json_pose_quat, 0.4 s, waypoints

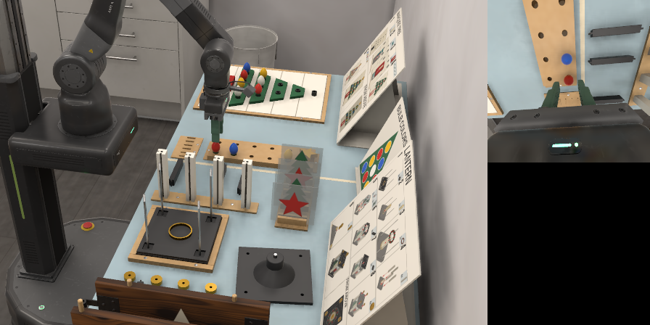R 451 -46 78, 1 0 -100, 0 -100 0, 36. Base. Camera 760 -1529 1041, -13 81 -57, 98 17 2
{"arm": {"position": [0.451, -0.046, 0.078], "rotation": [0.001, 1.000, 0.002, 0.003], "gripper": 0.036}, "base": [0.000, 0.000, 0.000]}

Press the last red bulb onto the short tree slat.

{"arm": {"position": [0.447, -0.045, 0.042], "rotation": [-0.002, 1.000, -0.002, -0.003]}}
